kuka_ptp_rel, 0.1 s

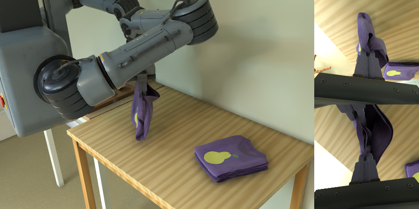R joints 112 17 -100 120 -66 10 -50, 368 22 219, 7 19 -98, 91 -42 -2, 4. L joints 111 38 -103 117 -72 22 57, 407 112 218, -10 -20 -97, 91 -42 -1, 5. Torso joints 527. Base. Camera -162 -980 777, 45 76 -47, 85 -53 -5

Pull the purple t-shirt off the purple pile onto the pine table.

R: PTP_REL {A1 0.38, A2 0.15, A3 0.41, A4 0.55, A5 -0.05, A6 -0.11, A7 0.54}
R: GRIP(0.0)
L: PTP_REL {A1 1.20, A2 -0.02, A3 -0.74, A4 0.52, A5 0.61, A6 0.48, A7 0.53}
L: GRIP(0.0)
